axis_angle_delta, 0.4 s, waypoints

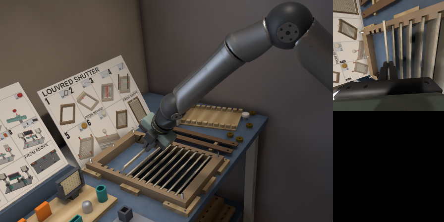R 704 129 881, 58 -7 -81, -82 0 -58, 5. Base. Camera 118 818 1459, 52 -72 -45, -83 -55 -8

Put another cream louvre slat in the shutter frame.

position: 0.6 0.3 -1.0; rotation: 0.24 -0.18 0.95 0.1; gripper: 0.0
